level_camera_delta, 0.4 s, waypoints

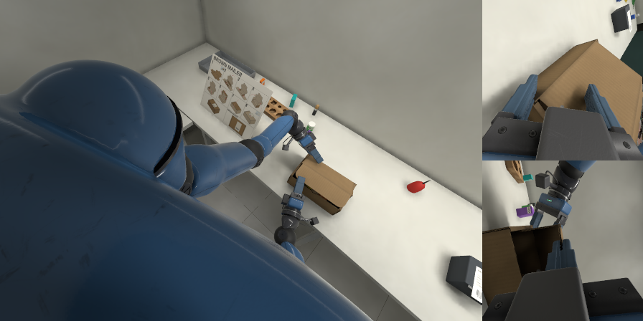R 236 677 297, 37 -8 92, -5 -100 -6, 2. L 347 740 443, 63 59 -51, 0 -65 -76, 75. Base. Camera 841, 0 87 50, 100 0 0

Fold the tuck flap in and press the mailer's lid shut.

R510532513510500490501 L499501499499500501499 B500500500
